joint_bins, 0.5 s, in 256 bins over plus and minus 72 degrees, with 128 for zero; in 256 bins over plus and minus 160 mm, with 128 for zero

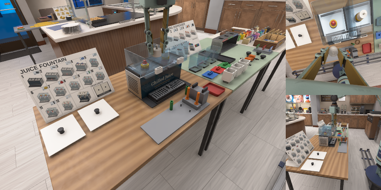R joints 24 30 86 0 64 23, 763 -325 329, 0 0 -100, -73 -69 0, 40. Torso joints 23. Base. Camera 518 269 558, 39 -69 -61, -89 -45 -6

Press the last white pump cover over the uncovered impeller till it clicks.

131 143 103 128 138 101 43 128 128 128 128
